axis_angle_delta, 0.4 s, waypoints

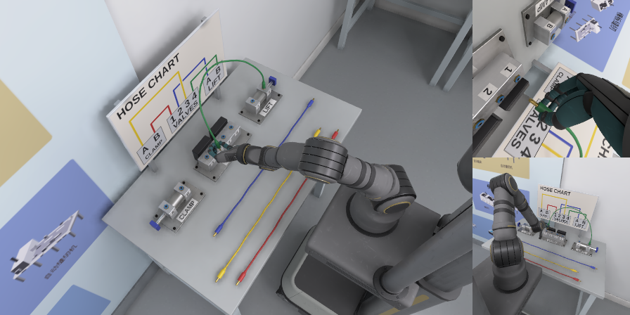R 578 55 143, 81 -46 -36, 48 88 -5, 8, tips 13 28 105, 21 48 105, 5 50 105. Base. Camera 110 510 1152, 33 -38 -86, -82 -56 -7

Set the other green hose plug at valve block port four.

position: 2.9 -10.1 -1.2; rotation: -0.38 -0.80 0.46 9.0; gripper: 0.0; thumb: 0.4 2.2 -0.9; index: -0.3 -1.2 -0.5; middle: -0.1 -0.9 -0.4
base: 0.0 0.0 0.0
